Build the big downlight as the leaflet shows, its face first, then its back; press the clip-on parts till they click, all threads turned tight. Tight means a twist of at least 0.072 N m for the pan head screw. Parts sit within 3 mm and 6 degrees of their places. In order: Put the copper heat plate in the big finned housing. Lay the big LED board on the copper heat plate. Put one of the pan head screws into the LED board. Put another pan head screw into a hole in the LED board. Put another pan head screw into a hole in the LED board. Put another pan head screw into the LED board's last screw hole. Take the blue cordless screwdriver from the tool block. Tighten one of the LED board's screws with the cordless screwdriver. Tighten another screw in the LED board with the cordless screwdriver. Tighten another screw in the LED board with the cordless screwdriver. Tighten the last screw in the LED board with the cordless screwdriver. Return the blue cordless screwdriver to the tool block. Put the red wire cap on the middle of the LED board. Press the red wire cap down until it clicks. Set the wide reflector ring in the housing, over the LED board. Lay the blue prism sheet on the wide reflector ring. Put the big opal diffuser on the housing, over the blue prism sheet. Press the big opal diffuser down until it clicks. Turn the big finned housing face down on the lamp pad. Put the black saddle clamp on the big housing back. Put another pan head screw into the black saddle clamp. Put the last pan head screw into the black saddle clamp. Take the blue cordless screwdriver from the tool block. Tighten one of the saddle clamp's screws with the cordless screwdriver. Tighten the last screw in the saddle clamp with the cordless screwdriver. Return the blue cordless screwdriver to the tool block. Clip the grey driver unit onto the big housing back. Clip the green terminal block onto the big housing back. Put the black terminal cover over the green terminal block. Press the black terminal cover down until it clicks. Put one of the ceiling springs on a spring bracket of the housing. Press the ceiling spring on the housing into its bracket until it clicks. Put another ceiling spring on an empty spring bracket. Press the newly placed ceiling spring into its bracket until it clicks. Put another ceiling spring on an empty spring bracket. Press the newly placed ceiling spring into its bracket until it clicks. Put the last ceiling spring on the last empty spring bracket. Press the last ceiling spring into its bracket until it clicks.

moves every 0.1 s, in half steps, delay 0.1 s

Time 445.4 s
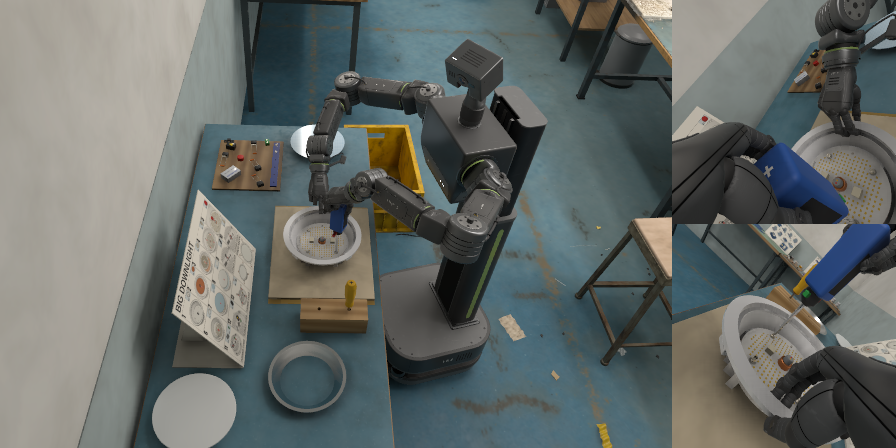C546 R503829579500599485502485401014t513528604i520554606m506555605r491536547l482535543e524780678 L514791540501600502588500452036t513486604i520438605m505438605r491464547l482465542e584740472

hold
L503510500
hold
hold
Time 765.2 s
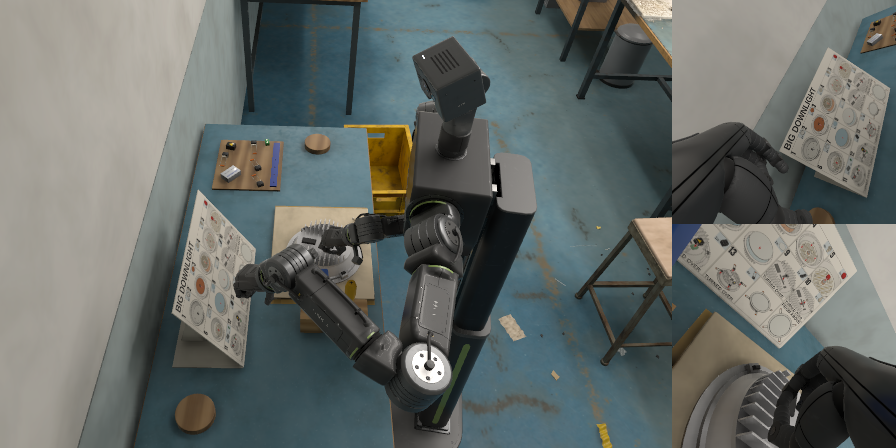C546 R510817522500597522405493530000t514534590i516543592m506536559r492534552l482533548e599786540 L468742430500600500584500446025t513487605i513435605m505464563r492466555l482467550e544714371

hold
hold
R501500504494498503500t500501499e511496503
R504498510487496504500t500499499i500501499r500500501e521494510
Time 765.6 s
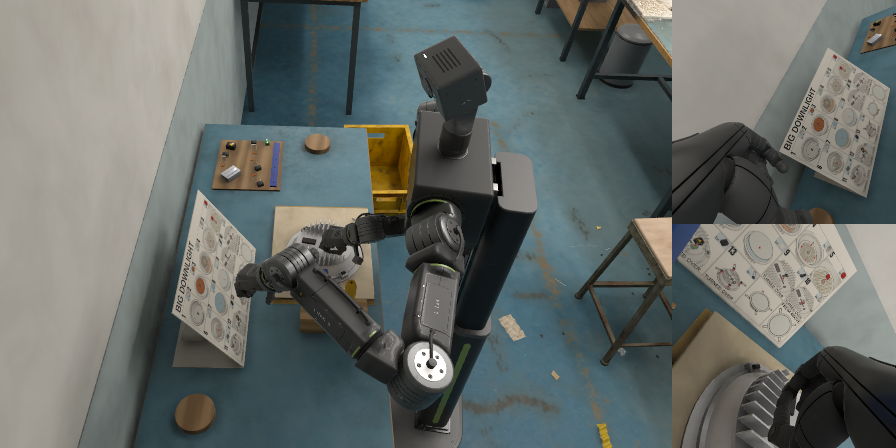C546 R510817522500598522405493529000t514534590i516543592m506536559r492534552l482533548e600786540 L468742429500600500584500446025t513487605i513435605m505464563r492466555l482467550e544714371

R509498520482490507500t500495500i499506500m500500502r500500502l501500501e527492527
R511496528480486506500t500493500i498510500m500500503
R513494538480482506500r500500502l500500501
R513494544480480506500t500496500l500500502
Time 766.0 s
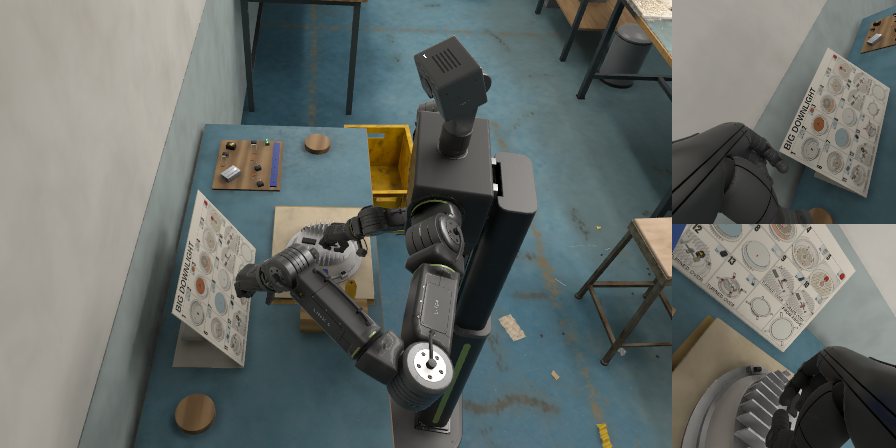C546 R511817526496599511403493523004t514528590i515551592m506536562r492534554l482533549e604784547 L469742430500600500584500446025t513487605i513435605m505464563r492466555l482467550e544714371

R514494551480478506500l500500501
R517496557482478504500i500501500r500499501
R519498564480476503500
R520500568480474503500
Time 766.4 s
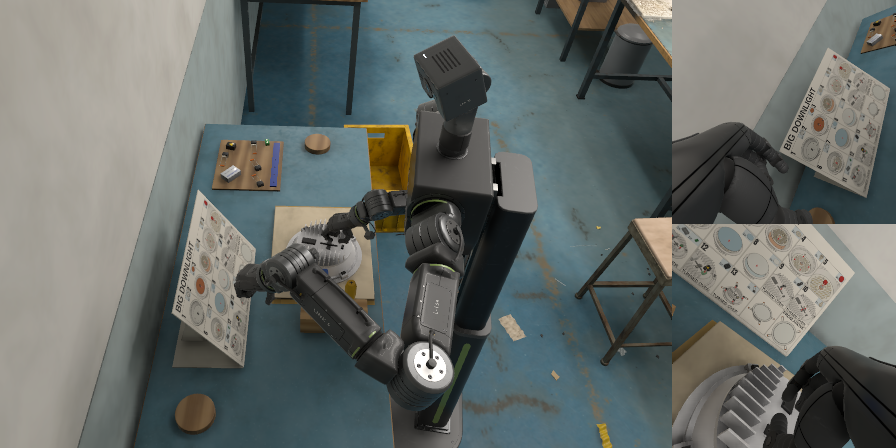C546 R513816534492600499401493511006t514526590i515553592m506536562r492534555l482533550e609781563 L468742430500600500584500446025t513487605i513435605m505464563r492466555l482467550e544714371

R521504572480474503500
R523508576480472503500
R524514578480472500500
R524520581479470499500
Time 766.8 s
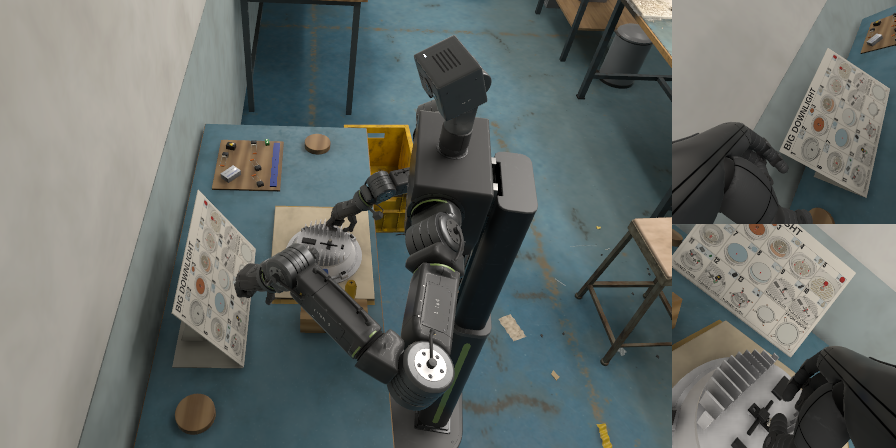C546 R517818546492599486400492496006t514526590i515553592m506536562r492533556l482533550e611771587 L469742430500600500584500446025t513487605i513435605m505464563r492466555l482467550e544714371

R524528581480470497500
R523534579480468497500
R521540578480468497500
R520542574479468496500
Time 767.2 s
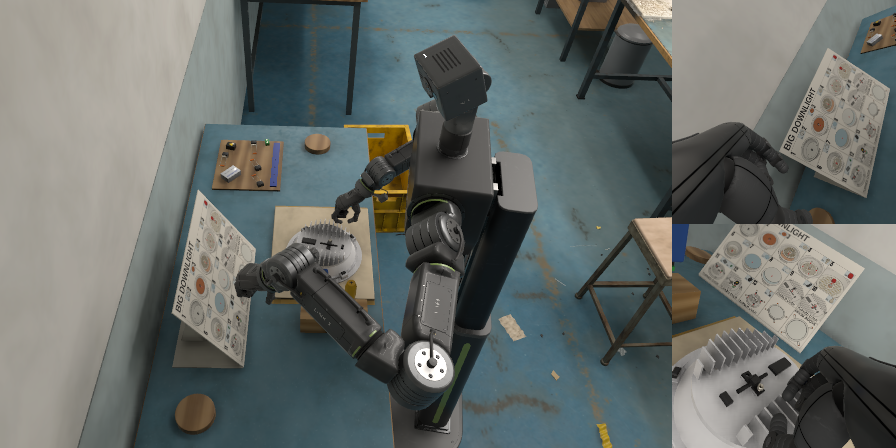C546 R521823558498597474403492478006t514526590i515553592m506536562r492533556l482533550e603753610 L469742430500600500584500446025t513487605i513435605m505464563r492466555l482467550e544714371

R516536561483476497500
R510526549489484497500
R509520531493488499500
R509518528496488499500
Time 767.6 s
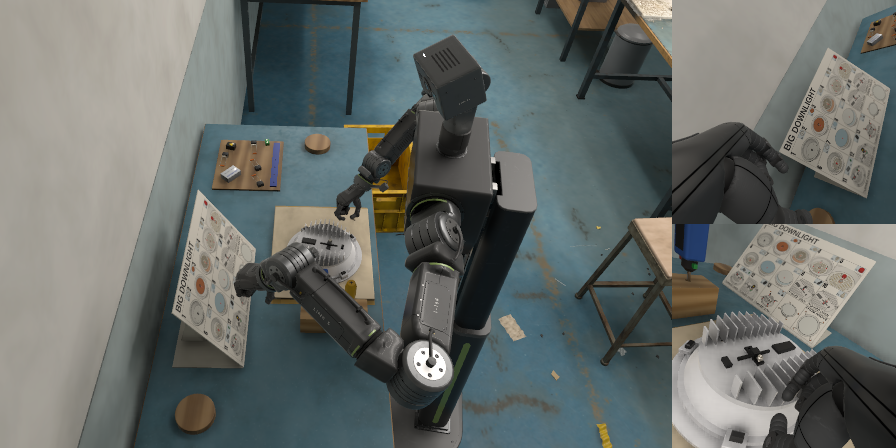C546 R523828566503594466406491466006t514526590i515553592m506536562r492533556l482533550e586739622 L468742430500600500584500446025t513487605i513435605m505464563r492466555l482467550e544714371

R510518527496490499500
R511516531496490496500
R514526537493484496500
R517538545489474494500
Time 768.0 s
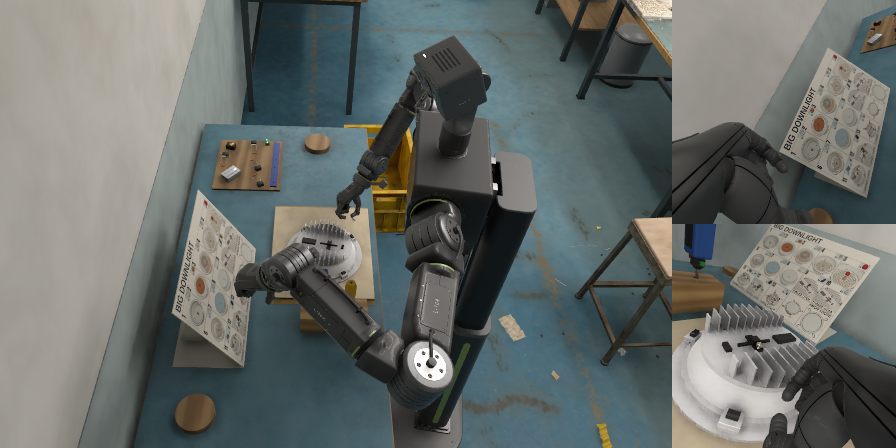C546 R524832571506593463408490461006t514526590i515553592m506536562r492533556l482533550e575734625 L468742430500600500584500446025t513487605i513435605m505464563r492466555l482467550e544714371

R518548549484466490500
R520550551484462487500
R517546545486460486500
R516540538486460486500
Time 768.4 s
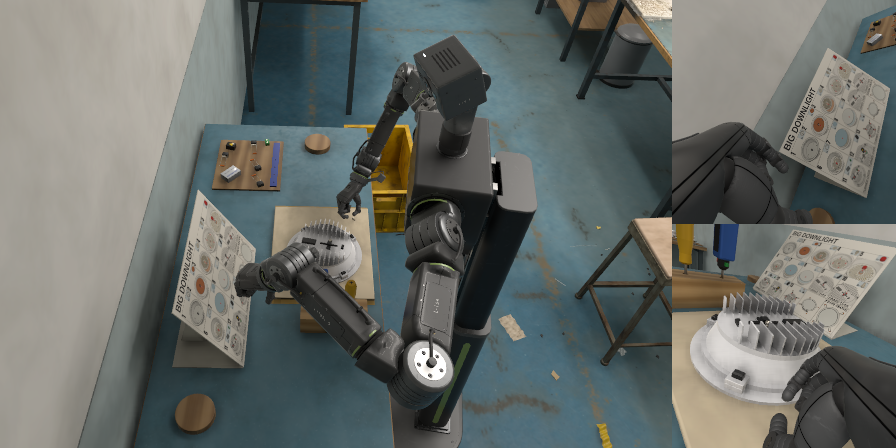C546 R527840579518588457418490444006t514526590i515553592m506536562r492533556l482533550e564737623 L468742430500600500584500446025t513487605i513435605m505464563r492466555l482467550e544714371

R510530527486458486500
R507522518486460486500
R504512510490468490500
R501506504494482494500
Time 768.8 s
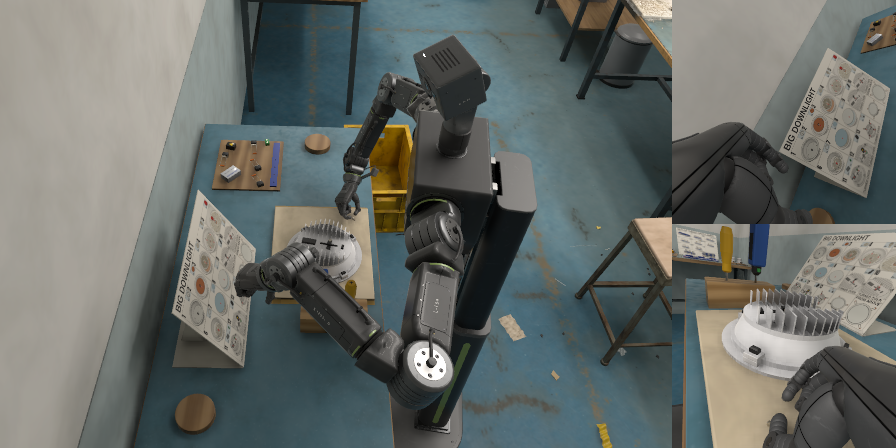C546 R529844583534583456431490428006t514526590i515553592m506536562r492533556l482533550e554743619 L468742430500600500584500446025t513487605i513435605m505464563r492466555l482467550e544715371

hold
hold
hold
hold
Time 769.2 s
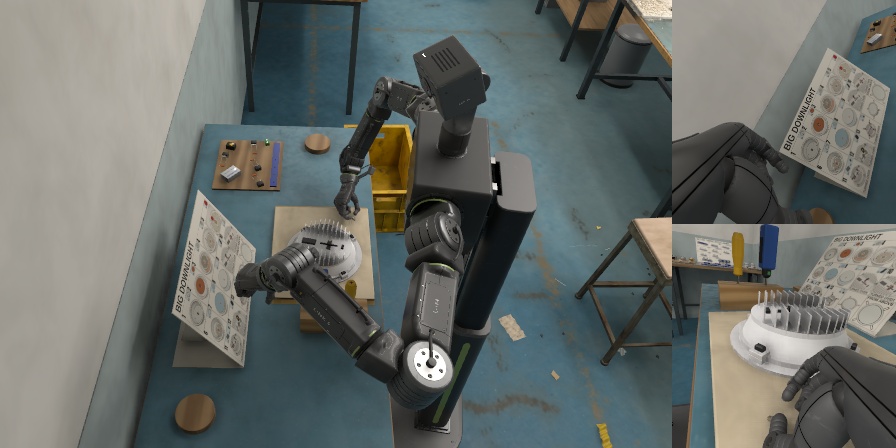C546 R529844583537582456434490426006t514526590i515553592m506536562r492533556l482533550e552743618 L469742430500600500584500446025t513487605i513435605m505464563r492466555l482467550e544715371

hold
R501502499
R503506500
R503508500
R503508500
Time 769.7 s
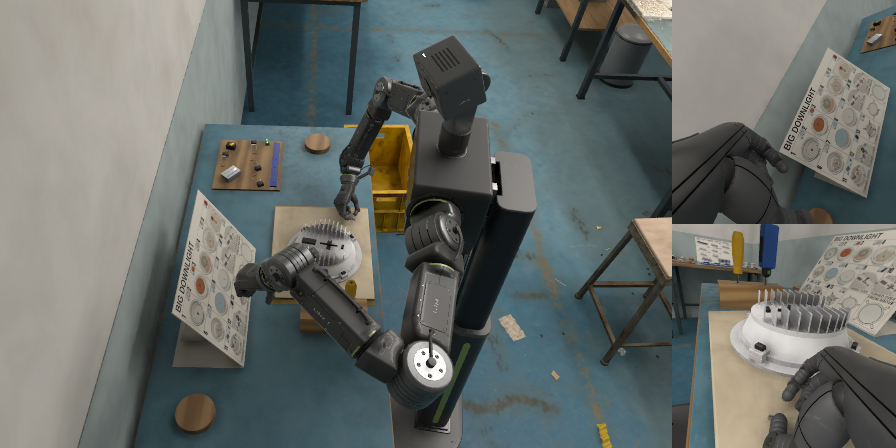C546 R529845583537582456434490426006t514526590i515553592m506536562r492533556l482533550e552744618 L468742430500600500584500446025t513487605i513435605m505464563r492466555l482467550e544715371

R503510500
R503510500
R503508500
hold
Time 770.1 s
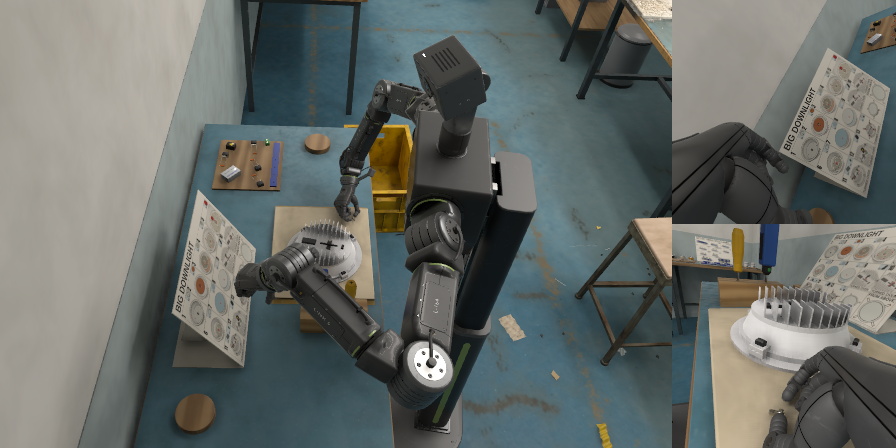C546 R529847583537582456434490426006t514526590i515553592m506536562r492533556l482533550e552746617 L468742430500600500584500446025t513487605i513435605m505464563r492466555l482467550e544715371

R503504500
hold
R503504500
R500504500
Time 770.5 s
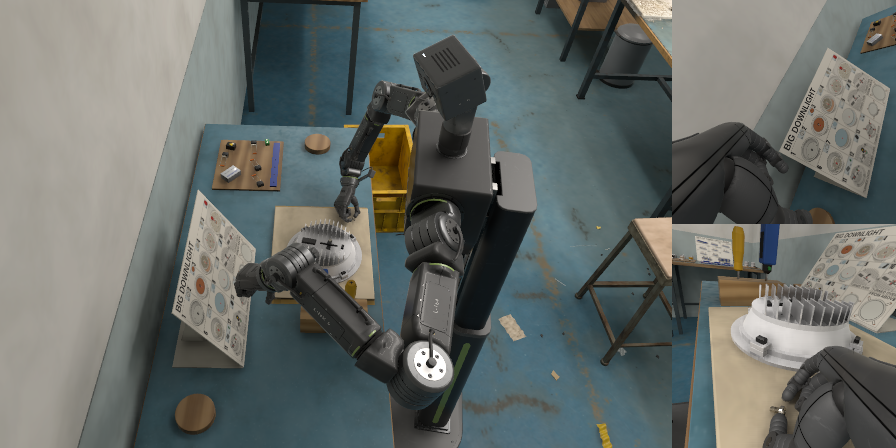C546 R529847583537582456434490426006t514526590i515553592m506536562r492533556l482533550e551746617 L468742430500600500584500446025t513487605i513435605m505464563r492466555l482467550e544715371

hold
R503500500t500499501
R503498500t499499501
hold
Rt499499501
hold
Rt499499501
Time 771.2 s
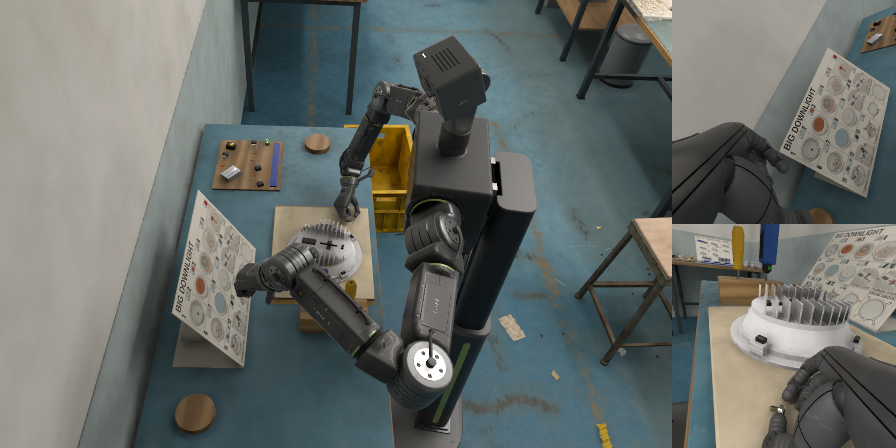C546 R529847584537582456434490426006t515526590i515553592m506536562r492533556l482533550e551746617 L468742430500600500584500446025t513487605i513435605m505464563r492466555l482467550e544715371

R501500499
R501500499501500499500
R501500499503502497500
R501500499504504499500
Rt499499501
hold
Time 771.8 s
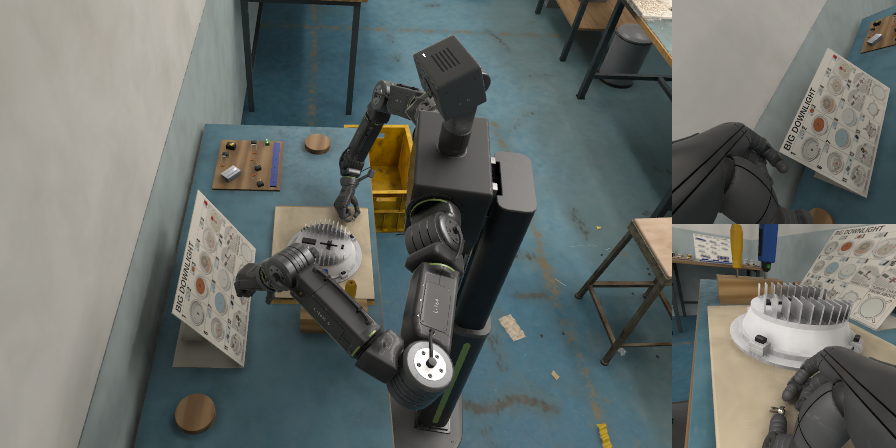C546 R529847583537582457433492427007t515526591i515553592m506536562r492533556l482533550e552745617 L468742430500600500584500446025t513487605i513435605m505464563r492466555l482467550e544715371

R501502499500500500500
hold
Rt500503500i500496500
Rt500504500i500495500
hold
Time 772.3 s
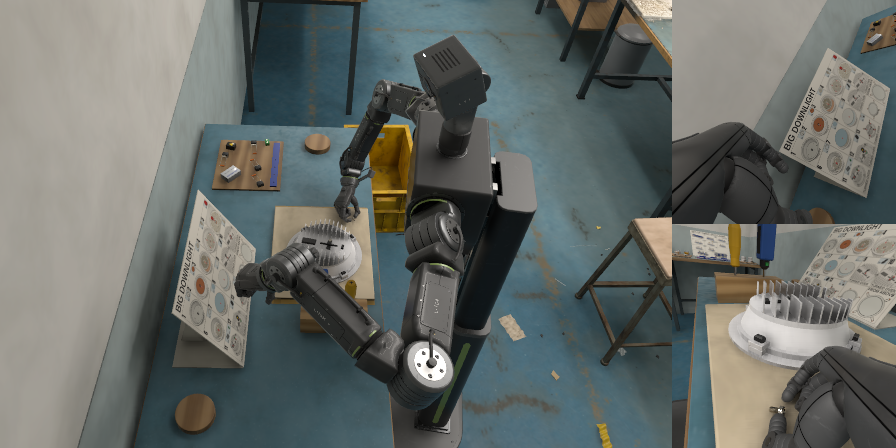C546 R529847583537583457432493427004t515527591i515551592m506536562r492533556l482533550e552746617 L468742430500600500584500446025t513487605i513435605m505464563r492466555l482467550e544715371

Ri501495500
Rt499502500i500495500
Rt499502500i500497500
Rt499499499i500499499m500500499r500500499
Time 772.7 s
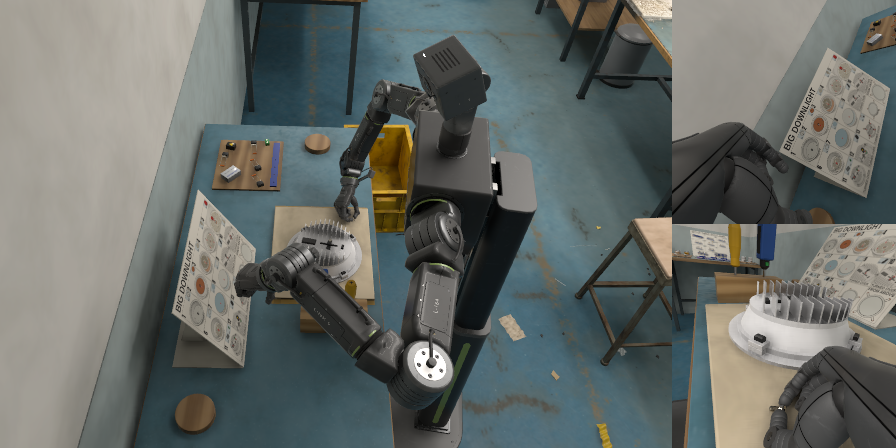C546 R529847583537583457432493427000t515529591i515547593m506536562r492533556l482533550e552746617 L468742430500600500584500446025t513487605i513435605m505464563r492466555l482467550e544715371

Rm500500498r500501498l500500499
Rt500499499l500500498
Rt500502500i500498499m500500498
Rr500500499
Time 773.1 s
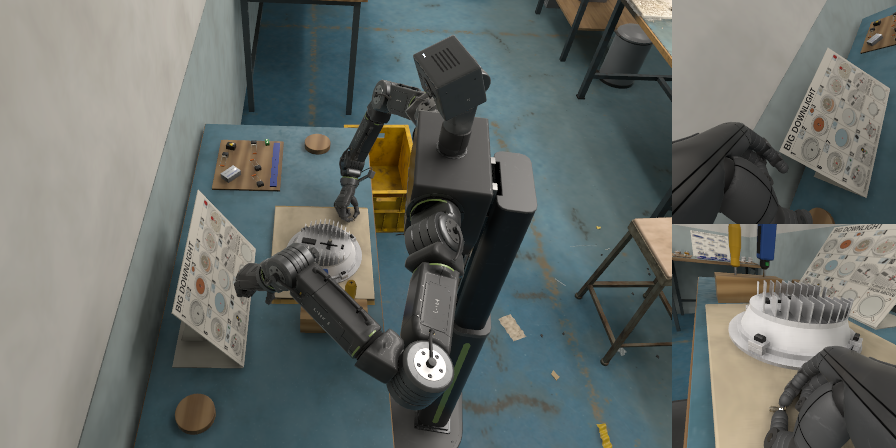C546 R529848583537583457432493427001t515528590i515547592m506536560r492534554l482533548e552746617 L468742430500600500584500446025t513487605i513435605m505464563r492466555l482467550e544715371

R503496500t500502500
hold
R503494500
R500492500
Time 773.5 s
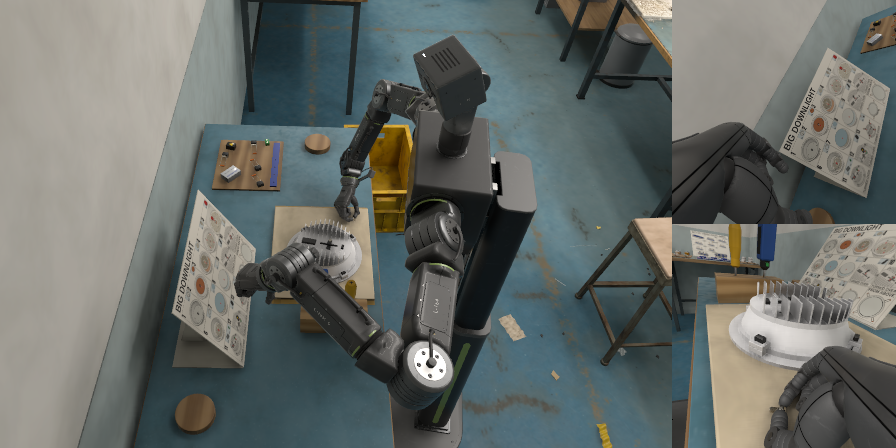C546 R529847583537583457432493427000t515529590i516547591m506536559r492534553l482533548e552745617 L468742430500600500584500446025t513487605i513435605m505464563r492466555l482467550e544715371

R500490500
R500490500
R503492500
hold
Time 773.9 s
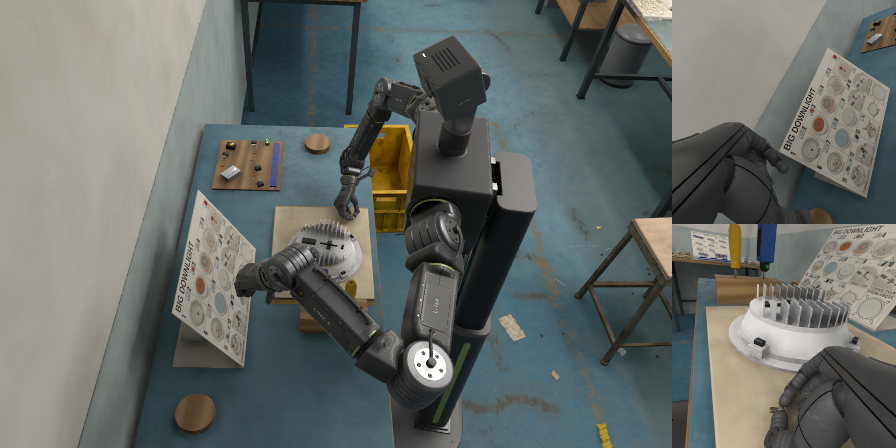C546 R529846583537583457432493427000t515529590i516547591m506536559r492534553l482533548e552744618 L468742430500600500584500446025t513487605i513435605m505464563r492466555l482467550e544715371

hold
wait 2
Re508506500
R501500499e523512503
Re534516503
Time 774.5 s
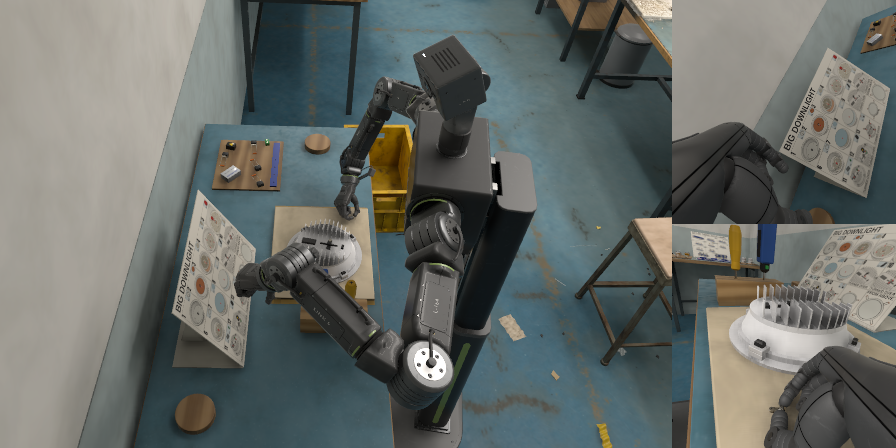C546 R529845583537582457432493427000t515529590i516547591m506536559r492534553l482533548e554744618 L468742430500600500584500446025t513487605i513435605m505464563r492466555l482467550e544714371

Re540518503
Re538518501
Re537518500
Re534520497
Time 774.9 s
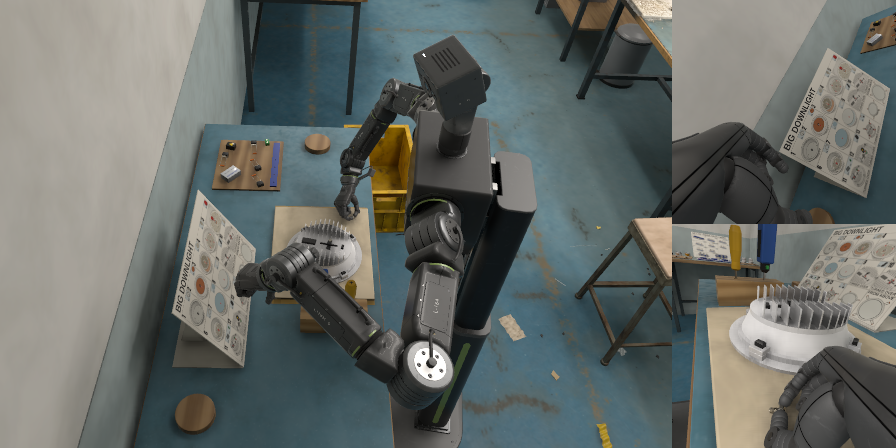C546 R529845583537582457432493427000t515529590i516546591m506536559r492534553l482533548e560747619 L469742430500600500584500446025t513487605i513435605m505464563r492466555l482467550e544715371

R501500501500502503500
R503498503500504506500
R501498501503508508500
R501494499504512510500
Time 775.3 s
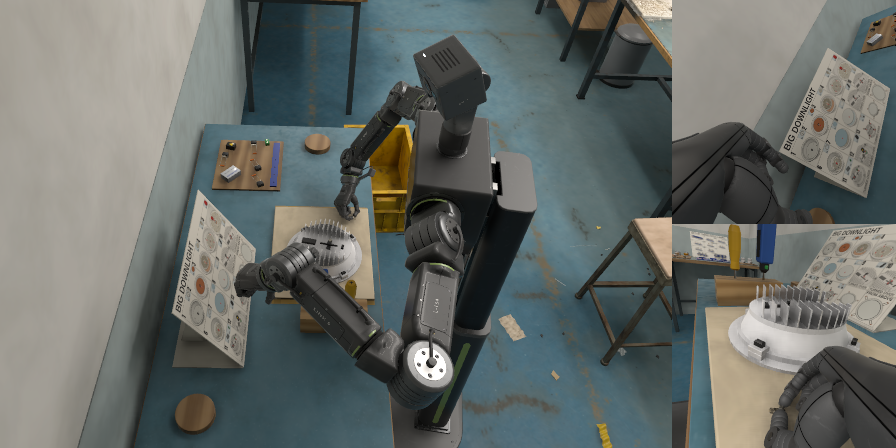C546 R529845583535583457432491428000t515529590i516546591m506536559r492534553l482533548e564748619 L468742430500600500584500446025t513487605i513435605m505464563r492466555l482467550e544714371

R503490497509516511500
R503484494513518513500
R503480494516520513500
R503476492516520513500
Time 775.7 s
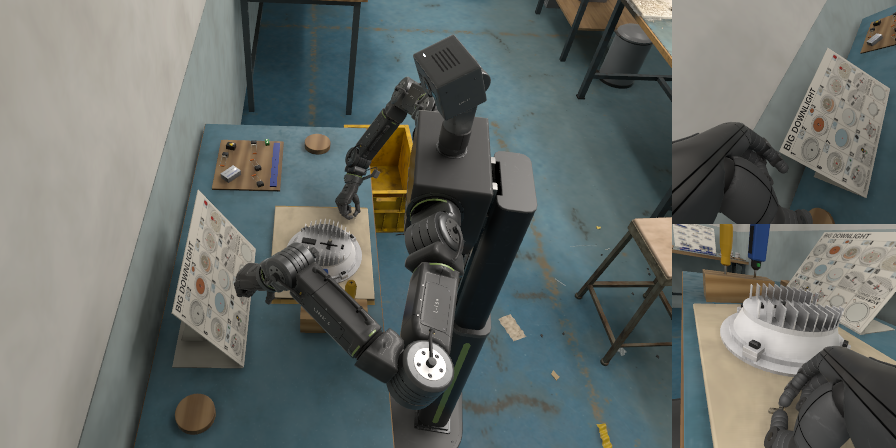C546 R529844583526587459426491433000t515529590i516546591m506536559r492534553l482533548e569744621 L468742430500600500584500446025t513487605i513435605m505464563r492466555l482467550e544714371

R503472489516522513500
R501470484516522513500
R503468480516522513500
R504466476517522511500
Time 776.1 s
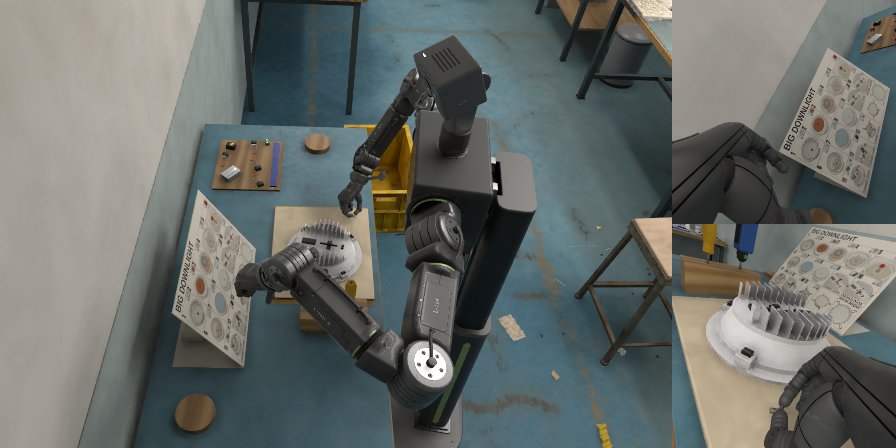C546 R529840581515593465419491442000t515529590i516546591m506536559r492534553l482533548e575738624 L468742430500600500584500446025t513487605i513435605m505464563r492466555l482467550e544714371

R504464470517522511500
R504464465517522511500
R504466459517520508500
R506468458517518508500
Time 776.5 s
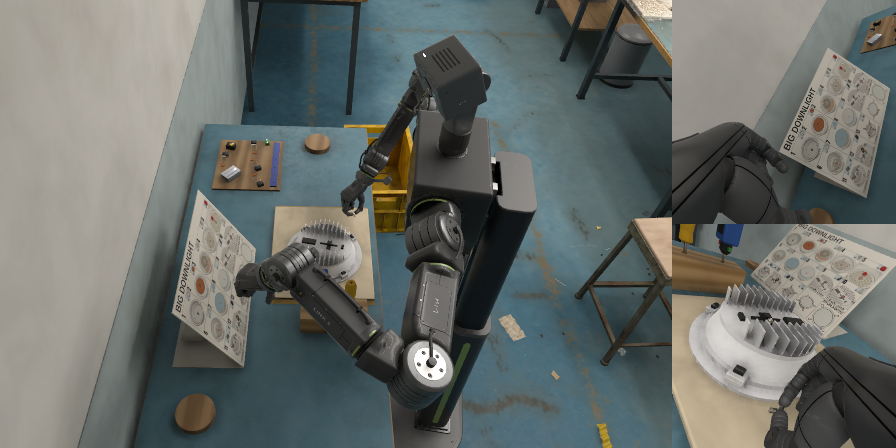C546 R528834576504596474412491453000t515529590i516546591m506536559r492534553l482533548e583734624 L468742430500600500584500446025t513487605i513435605m505464563r492466555l482467550e544714371

R503470458518518507500
R500470458520520508500
R493472456520522508500
R486474452520522508500
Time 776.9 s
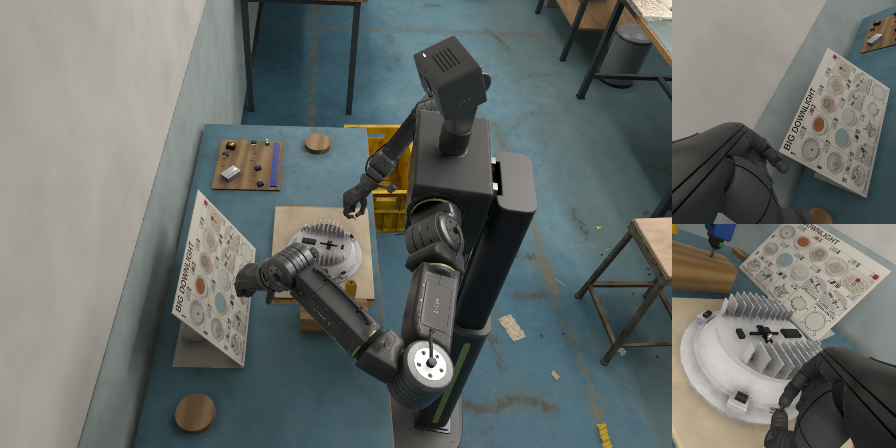C546 R528829568498599484408492461000t515529590i516546591m506536559r492534553l482533548e597741619 L468742430500600500584500446025t513487605i513435605m505464563r492466555l482467550e544714371

R480478449520522508500i500499500
R474480446521522507500
R469484443520522506500
R465488445520522506500
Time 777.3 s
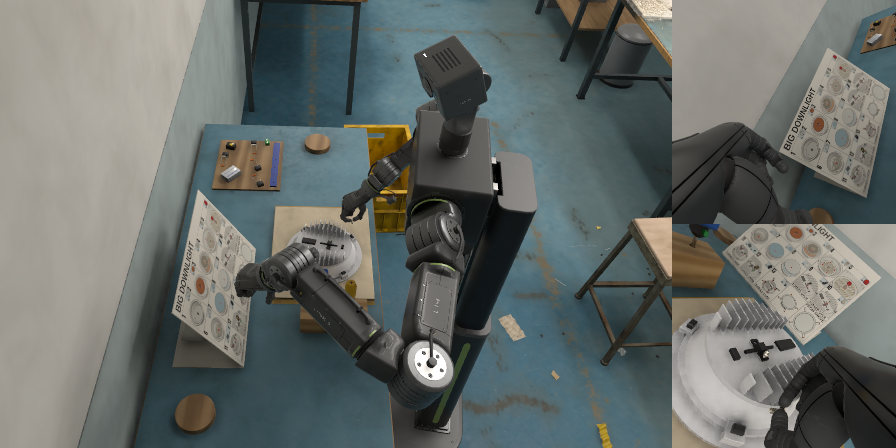C546 R524825560493600496404492472000t515529590i516546592m506536559r492534553l482533548e606755607 L469742430500600500584500446025t513487605i513435605m505464563r492466555l482467550e544714371

R462494445520522506500
R460498449521522504500
R460500452520522503500
R462504456520520503500
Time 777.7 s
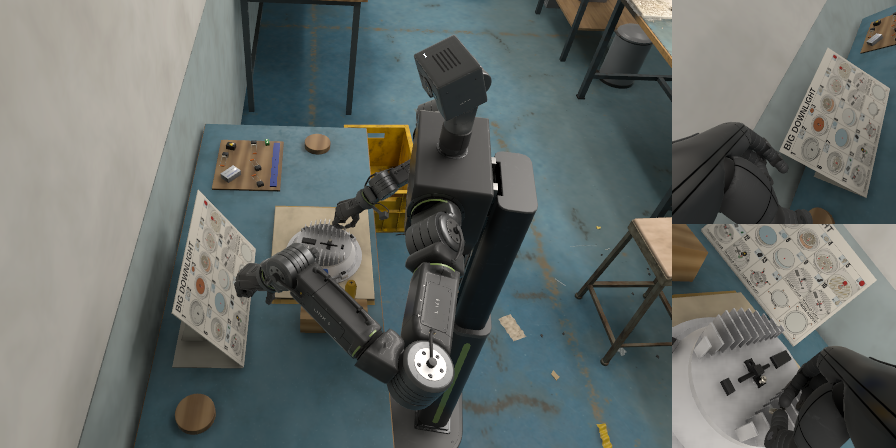C546 R518825552491599509402492484000t515529590i516546592m506536559r492534553l482533548e606771590 L469742430500600500584500446025t513487605i513435605m505464563r492466555l482467550e544714371

R465508462520520503500
R470510468521520501500
R474512472521522501500
R479514476521522501500e476536425
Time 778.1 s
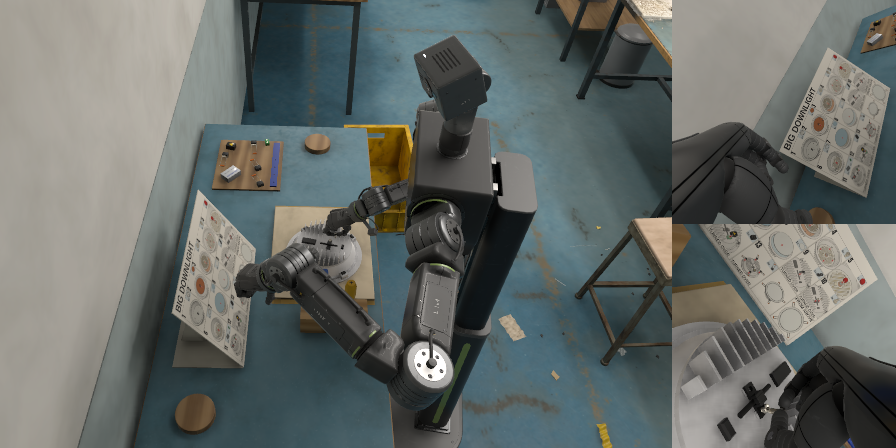C546 R512826546492597522400493495000t515529590i516546592m506536559r492534553l482533548e603781574 L468742430500600500584500446025t513487605i513435605m505464563r492466555l482467550e544714371

R484514482520520500500e476530434
R489514486520520500500e484522431
R493514490518518499500e490518431
R496514493516516499500e493512442
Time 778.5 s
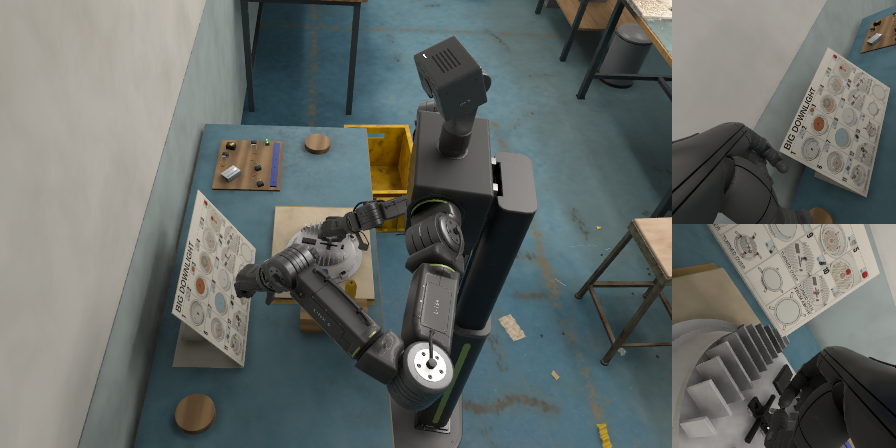C546 R509829543495594534400493507000t515529590i516546592m506536559r492534553l482533548e600785562 L468742430500600500584500446025t513487605i513435605m505464563r492466555l482467550e544714371

R497510494510512499500i500498499
R500506497507508499500
R500504500506504500500
R501502501503502500500t501502499
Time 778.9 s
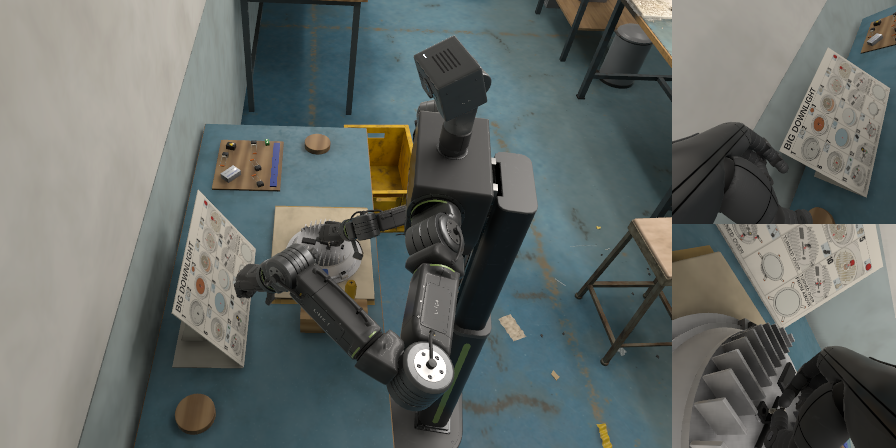C546 R508830542499592540401493513000t515529590i516546592m506536559r492534553l482533548e598787557 L468742430500600500584500446025t513487605i513435605m505464563r492466555l482467550e544714371

R501500501
hold
hold
R501500501503500500500
